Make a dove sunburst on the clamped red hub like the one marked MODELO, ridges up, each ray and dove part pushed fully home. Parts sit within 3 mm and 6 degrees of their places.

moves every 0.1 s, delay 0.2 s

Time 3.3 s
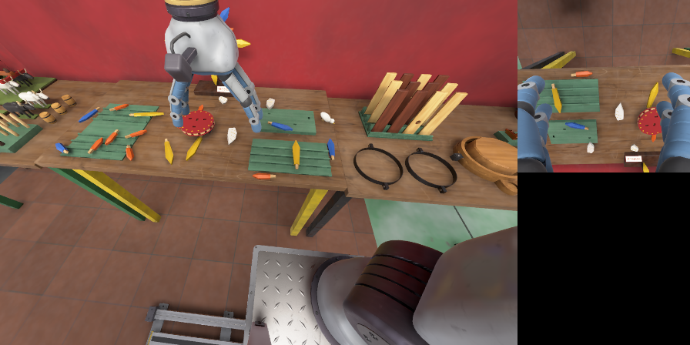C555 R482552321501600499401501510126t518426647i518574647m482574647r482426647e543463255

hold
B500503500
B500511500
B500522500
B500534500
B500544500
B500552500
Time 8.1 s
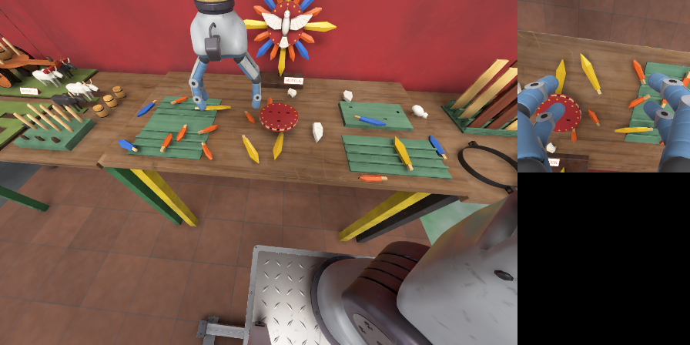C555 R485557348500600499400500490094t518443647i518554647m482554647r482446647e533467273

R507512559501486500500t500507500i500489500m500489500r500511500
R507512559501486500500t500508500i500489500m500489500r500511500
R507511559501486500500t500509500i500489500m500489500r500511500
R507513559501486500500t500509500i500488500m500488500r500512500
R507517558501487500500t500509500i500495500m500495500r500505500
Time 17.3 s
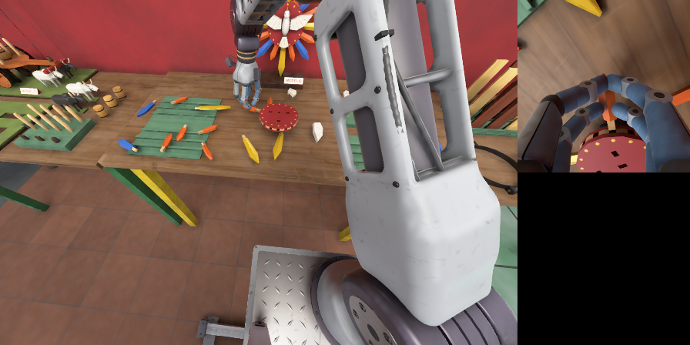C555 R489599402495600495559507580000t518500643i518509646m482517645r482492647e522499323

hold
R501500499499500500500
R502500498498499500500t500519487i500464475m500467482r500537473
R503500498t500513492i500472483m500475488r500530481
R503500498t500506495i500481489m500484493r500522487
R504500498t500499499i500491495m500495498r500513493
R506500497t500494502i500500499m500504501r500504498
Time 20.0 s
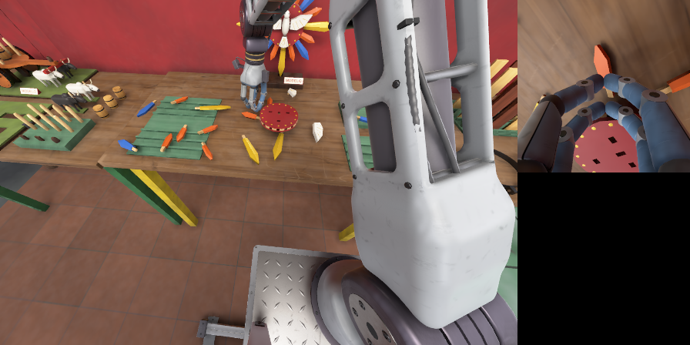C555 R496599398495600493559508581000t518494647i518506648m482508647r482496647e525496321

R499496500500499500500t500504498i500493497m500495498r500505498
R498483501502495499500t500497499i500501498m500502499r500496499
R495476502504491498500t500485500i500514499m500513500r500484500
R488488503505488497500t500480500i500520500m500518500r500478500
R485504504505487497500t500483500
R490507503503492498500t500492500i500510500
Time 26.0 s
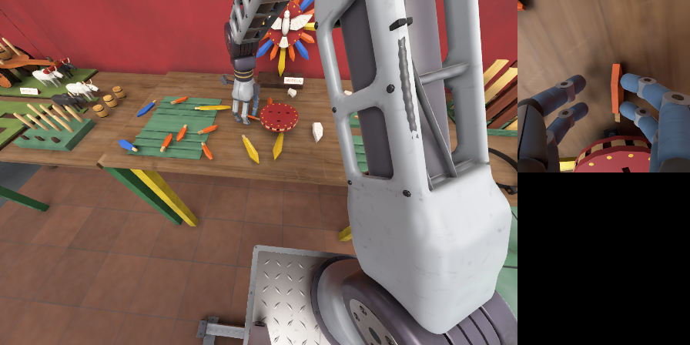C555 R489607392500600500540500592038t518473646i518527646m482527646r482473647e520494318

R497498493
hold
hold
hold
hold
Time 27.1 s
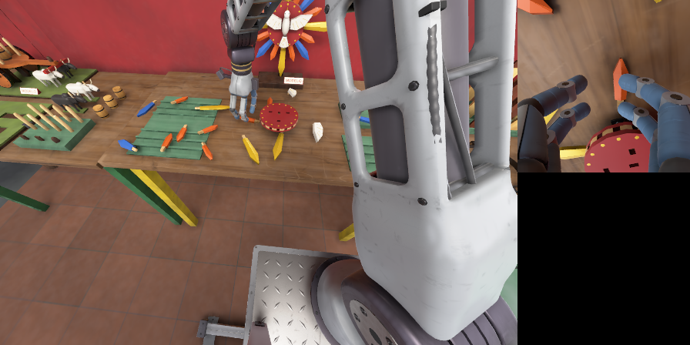C555 R489594391495600502532499595034t518475646i518525646m482525646r482475646e523488312

R504505508t500499500
R502502503
hold
hold
R500513502498503498500t500501500i500499500m500499500r500501500
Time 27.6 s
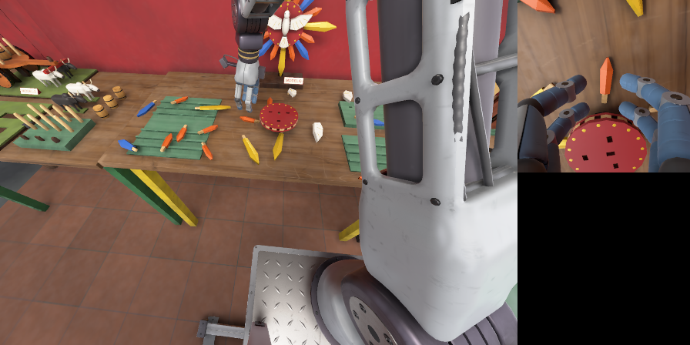C555 R490594394492600504527499596036t518474646i518526647m482526647r482474647e525488313

R500526503496506496500t500502500i500495499m500495499r500504499
R500535503495507496500t500506498i500490497m500490497r500510497
R500533501497506496500t500501500i500498500m500498500r500501500
R500525501i500503501m500503501r500497501
R500513500
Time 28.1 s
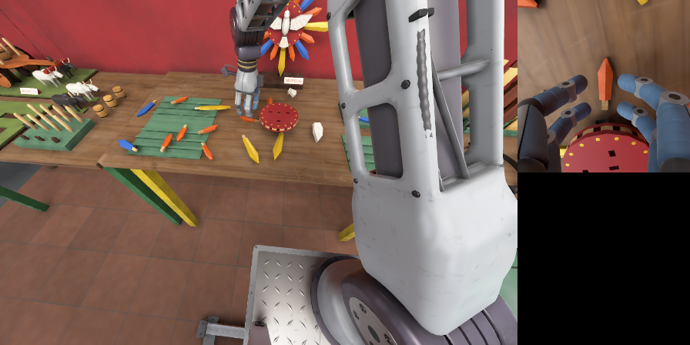C555 R491607395498600498535502594026t518477645i518520645m482520645r482480645e521496320

R501505500500500500500
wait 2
Rt500501500i500498500m500498500r500501500
Rt500504500i500495500m500495500r500505500
Ri500495500
Rt500504500i500495500m500495500r500505500
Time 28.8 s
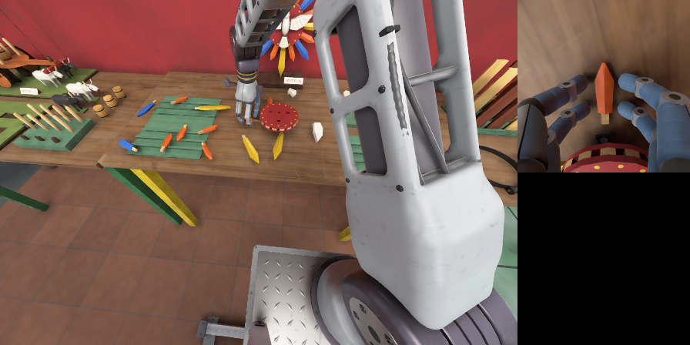C555 R491610395499600498536502593030t518477646i518523647m482523647r482476646e521497321

Rt500504500i500495500m500495500r500505500
Rt500504500i500495500m500495500r500505500
Rt500504500i500495500m500495500r500505500
Rt500499500i500499500m500495500r500505500
Rt500499500m500499500r500505500
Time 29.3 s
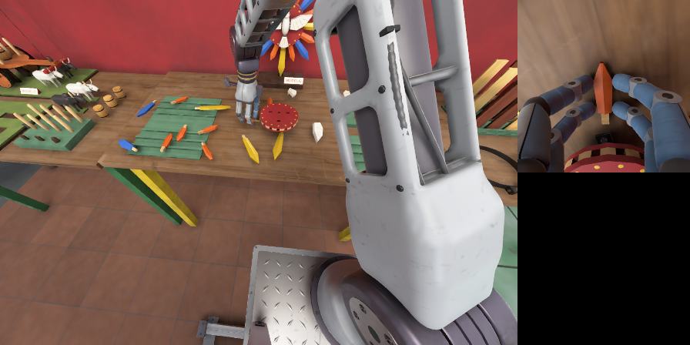C555 R491610395499600498536502593018t518482646i518517647m482517647r482483646e521497321

Rt500512495i500481492m500483492r500517493
Rt500525488i500465480m500466480r500533480
Rt500528485i500461475m500461474r500538474
R499502500t500523488i500466478m500466478r500535477
R496499501t500523487i500465477m500465477r500536476
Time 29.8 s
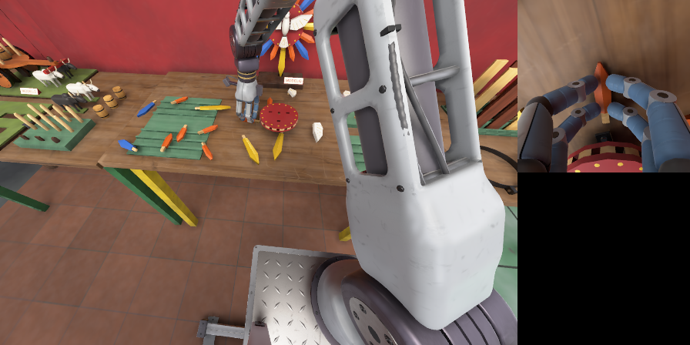C555 R491609395499600498536502593007t518488644i518510645m482511645r482488646e521497321

R493494502t500524486i500464476m500464476r500536475
R492480503500501500500t500525486i500463475m500463475r500537474
R494467505500503500500t500525485i500463474m500462474r500538473
R500466513501508499500t500526485i500462473m500461473r500539472
R506476520502511499500t500527484i500461472m500461472r500540471
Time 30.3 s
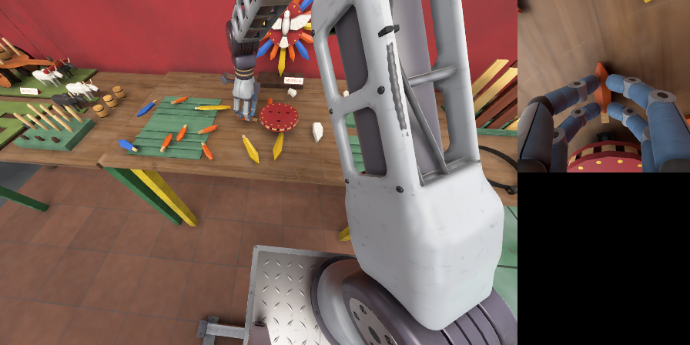C555 R488602396499600498538502593006t519488644i518511645m482511645r482488646e520496319

R508495515501508499500i500460471m500460471r500541470
R505508505
R502511499500501500500
R501506499
R501503500
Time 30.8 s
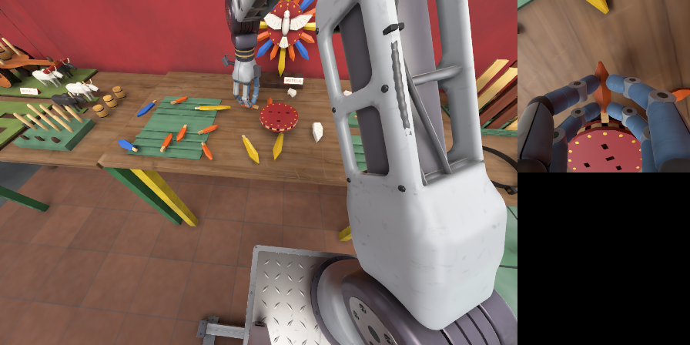C555 R490598401500600500548500588006t519488644i518511645m482511645r482488646e521497321

hold
hold
hold
R504500498500502500500
R508500497501504500500
R508500497
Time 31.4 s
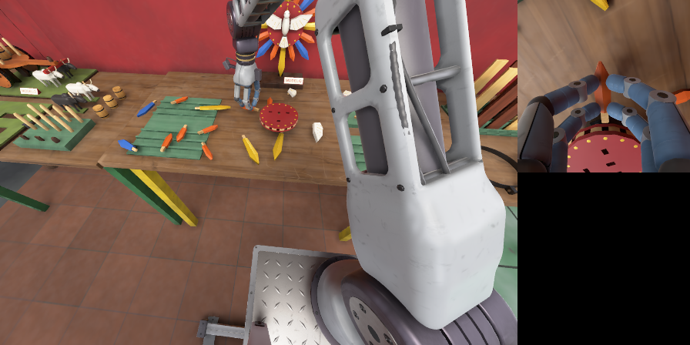C555 R491599401500600500548500588006t519488644i518511645m482511645r482488646e522497321

R506500498500501500500
R505500498
R504500497
R502500498
hold
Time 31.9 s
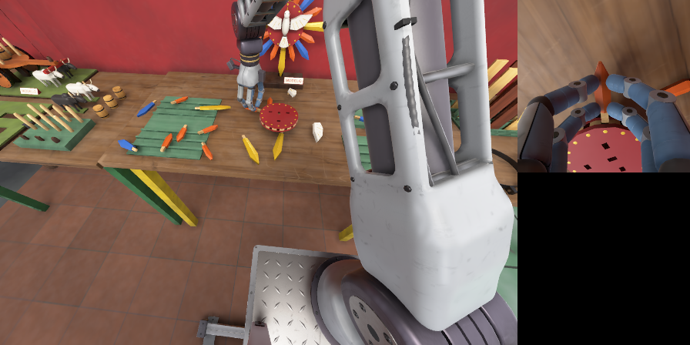C555 R494599400500600500551500586006t519488644i518511645m482511645r482488646e523495320

hold
R503500499
R505500498
R506500497
R507500496
R507500496
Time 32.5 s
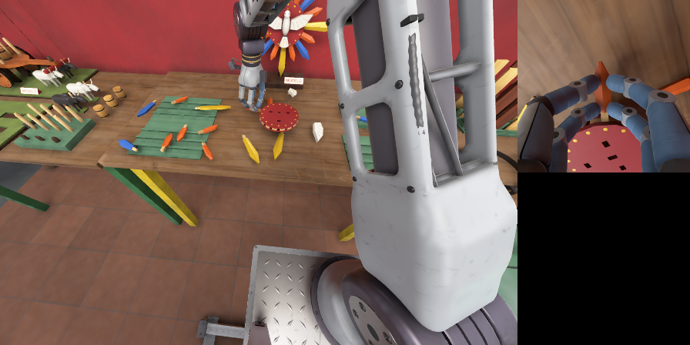C555 R495599399499600501551500586006t519488644i518511645m482511646r482488646e524494319

R507501496
R507501496
R508500496
R508500496
R507501496
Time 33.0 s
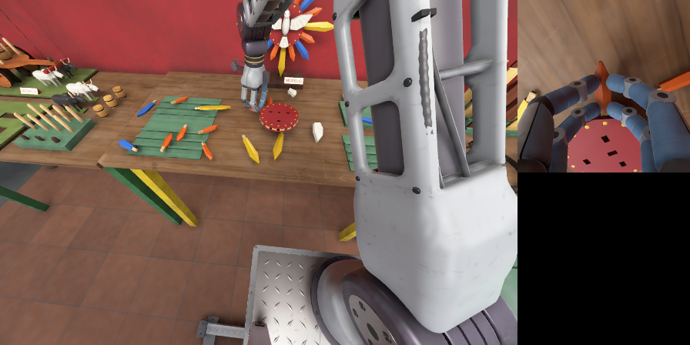C555 R498599398499600501551500586006t519488644i518511645m482511646r482488646e525493318

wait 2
R502501499i500460471r500540471
R501500499t500517490i500471482m500471481r500529481
R501500500t500498499i500496496m500497496r500504496
Rt500484502i500516501m500516501r500485501
Rt500481503i500520502m500521502r500481502
R500498499t499483503i500521503m500524503r500481502
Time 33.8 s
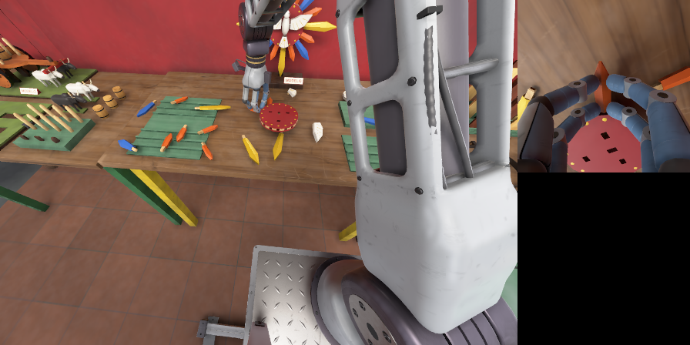C555 R498599398500600501551500586011t519485644i518511644m482511644r482486644e525492318

R500496499t500494501i500510501m500515501r500491501
R498491499i500503500m500503500r500498500
R492483497500497500500t500501500m500498500
R483477494500492500500i500499500m500496500
R470480488500479500500
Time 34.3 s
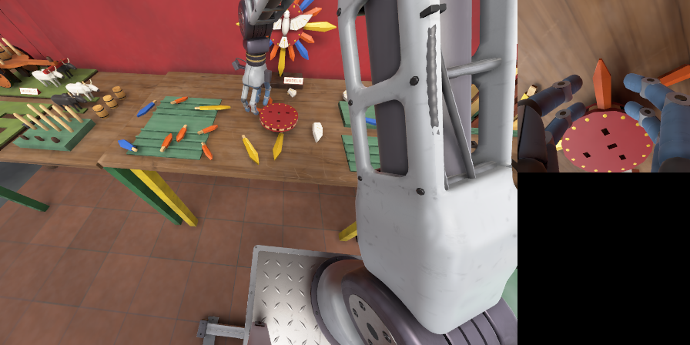C555 R497595397500600500550500587045t519469647i518530647m482532647r482470647e525491316

R459488485500466500500
R455494483500458500500
R456498483500457499500
R457499483500457499500
R456499483500457500500
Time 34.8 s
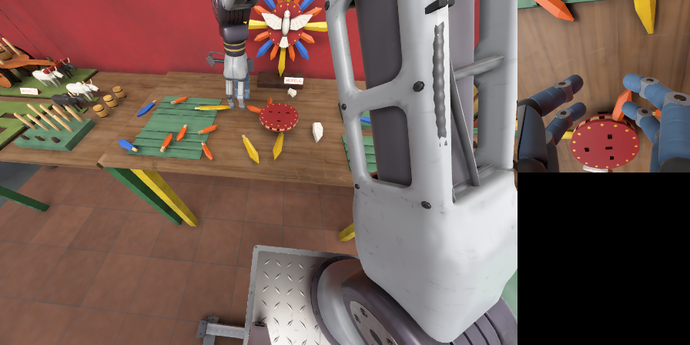C555 R477589389500600500492500600044t518470647i518530647m482530647r482470647e517490311

R457499483500457500500
R457499483500456500500
R457499483500456500500
R456499483500457500500
R455500483500458500500
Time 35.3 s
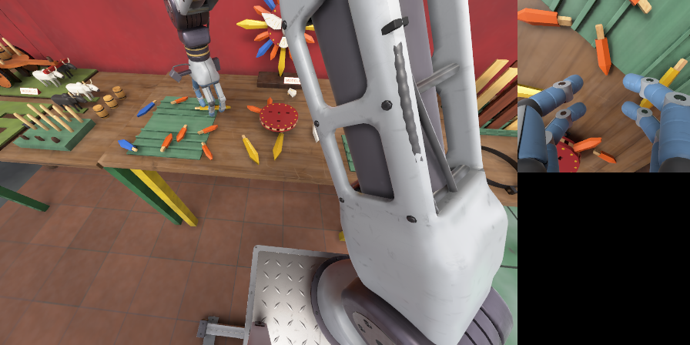C555 R456588381500600500428500569044t518470647i518530647m482530647r482470647e506493308

R455501483500461500500
R462506485500473500500
R471510489500487500500
R485508494500495500500
R495503498
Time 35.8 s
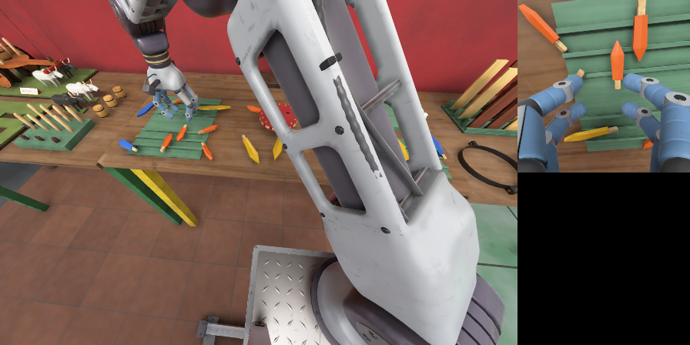C555 R434590373500600500401500512044t518470647i518530647m482530647r482470647e494499306

R500500500
hold
R500501500t500503500i500498500m500498500r500502500
R500505501t500506500i500495500m500494500r500506500
R499510502t500506500
R499516502t500505500i500495500m500495500r500506500
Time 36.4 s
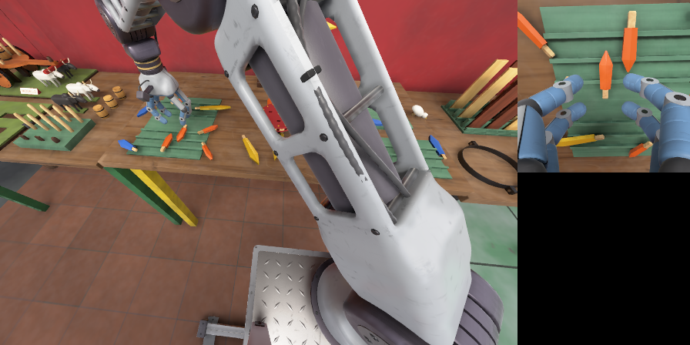C555 R432592372500600500400500510041t518471647i518529647m482529647r482471647e493500307

R499521502t500504499i500496499m500495499r500505499
R499522501t500509497i500488497m500488496r500512496
R499521501t500500499i500499500m500499500r500501500
R499516500t500498501
R500511500r500495502
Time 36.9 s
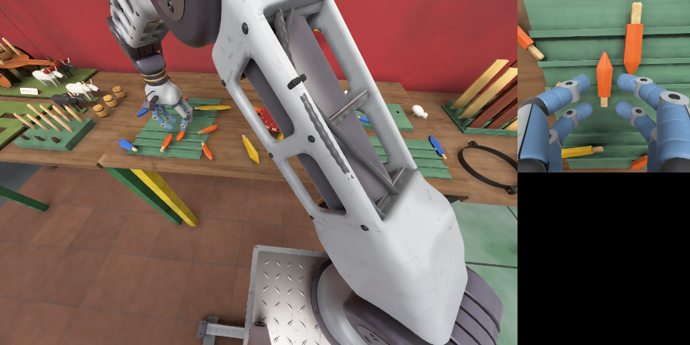C555 R431601373500600500401500510021t518482645i518519645m482518645r482482645e491504309

R504505499
R509502499
R512499499m500501500
R513500499
R511500499
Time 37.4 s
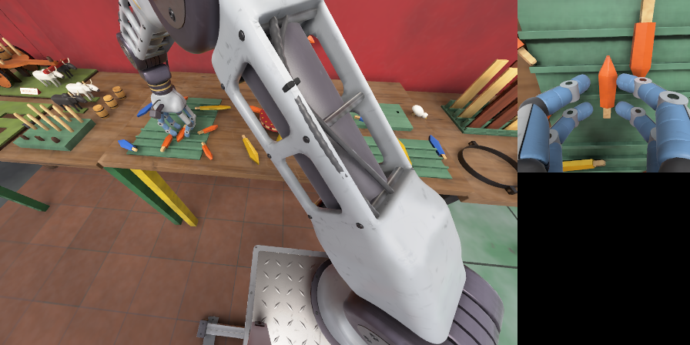C555 R433605372500600500401500510028t518478647i518522646m482522647r482478647e492503309

R507500500
R503500500
R501500500
hold
hold
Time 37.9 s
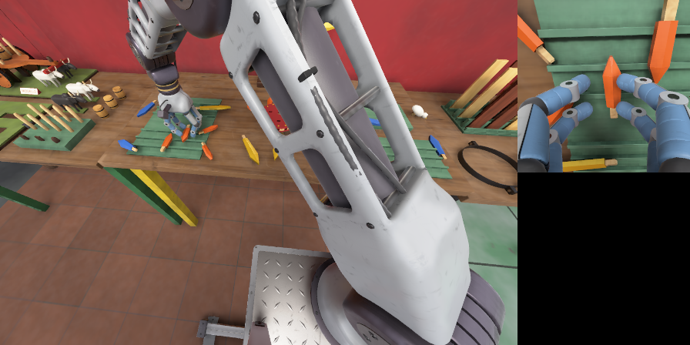C555 R437605372500600500401500510029t518478647i518522646m482523647r482478647e494501309

R500490500t500497500i500503500m500503500r500496500
R500478499500501500500t500496500i500504500m500504500r500495500
R498465497500502500500r500496500
R496462495499503500500
R494474493500503500500
R494494492500502500500
